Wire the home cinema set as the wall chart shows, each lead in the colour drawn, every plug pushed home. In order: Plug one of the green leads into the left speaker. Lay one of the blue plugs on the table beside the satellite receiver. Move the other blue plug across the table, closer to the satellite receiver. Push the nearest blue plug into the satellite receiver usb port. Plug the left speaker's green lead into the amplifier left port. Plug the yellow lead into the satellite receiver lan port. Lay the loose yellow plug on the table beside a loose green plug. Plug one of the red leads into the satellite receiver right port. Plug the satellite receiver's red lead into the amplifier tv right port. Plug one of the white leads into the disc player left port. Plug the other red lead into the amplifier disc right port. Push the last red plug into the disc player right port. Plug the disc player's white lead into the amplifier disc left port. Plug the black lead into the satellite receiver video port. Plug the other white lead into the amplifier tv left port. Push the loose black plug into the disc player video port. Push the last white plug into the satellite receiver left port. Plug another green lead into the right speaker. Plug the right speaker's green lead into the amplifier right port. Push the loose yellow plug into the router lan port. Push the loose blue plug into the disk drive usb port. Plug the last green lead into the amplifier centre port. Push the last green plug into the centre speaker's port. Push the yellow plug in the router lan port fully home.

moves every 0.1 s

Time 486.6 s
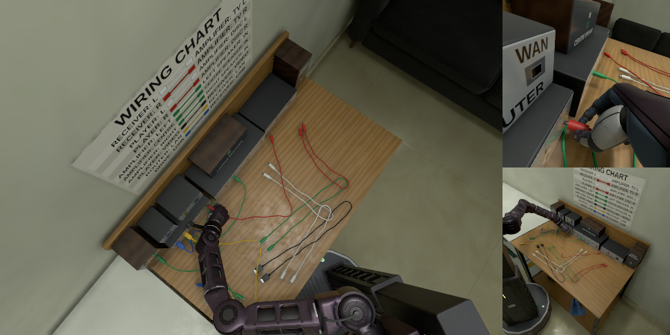C575 R463799286467590528566500575001t512530604i514550606m506538553r492536547l481535543e488724204

Rt505517493i503480491
R497500500501501500500t506526488i504470485
R495500500501504500500t507529485i506467481
R494499501500505500500t507530484
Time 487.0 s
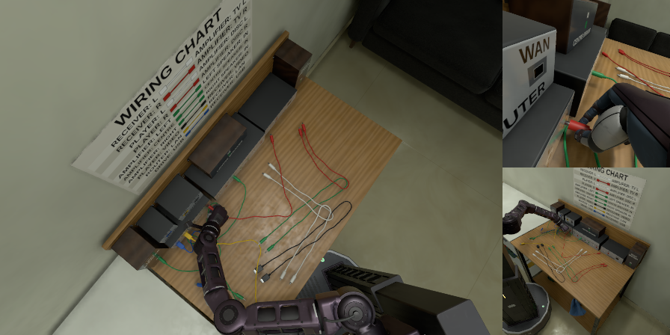C575 R463799286469590530569499573001t511530603i513549606m506538553r492536547l481535543e488726204

R493500503500503500500t508530484
R492500503
R492500503500500501500
R491500503
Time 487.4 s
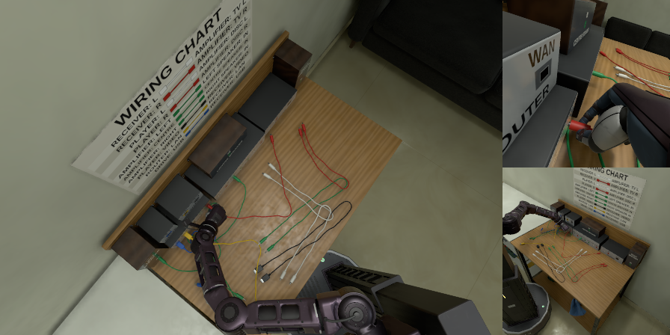C575 R461799287470590530571499571000t510531603i513550606m506538553r492536547l481535543e488727205

R490501502
R491500500
R490501500
R490501501501499501500
